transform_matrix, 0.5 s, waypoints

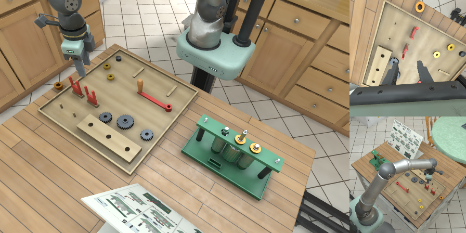R 581 -168 181, 0 0 -100, -86 -50 0, 43. Base. Camera 924 331 718, -54 -25 -81, -54 84 10
matrix: 0.504 -0.863 0.002 0.581 -0.863 -0.504 0.002 -0.168 -0.001 -0.002 -1.000 0.181; gripper: 0.043
base: 0.000 0.000 0.000

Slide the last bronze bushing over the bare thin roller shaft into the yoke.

matrix: 0.504 -0.864 0.003 0.609 -0.864 -0.504 -0.003 -0.324 0.004 -0.001 -1.000 0.055
